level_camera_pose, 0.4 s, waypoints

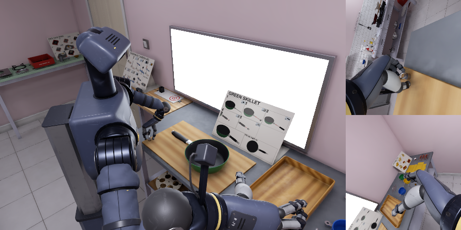R 157 379 316, 50 38 78, 80 12 -58, 96, tips 15 -12 123, 21 106 124, 4 106 125, -13 107 122, -28 104 102. L -213 917 1226, -4 93 -37, 100 4 -2, 19, tips 15 -23 125, 15 -70 126, 6 -43 74, -10 -40 66, -21 -39 59. Camera 949, -4 53 85, 100 7 0
R539595329550538578580512442096t500500500i500500500m500500500r500500500l500500500 L447729556496593463600504498019t500500500i500500500m500500500r500500500l500500500

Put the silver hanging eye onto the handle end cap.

R539595329550538577580512442096 L447730556496593463600503498010t500493500i500506500r500500499
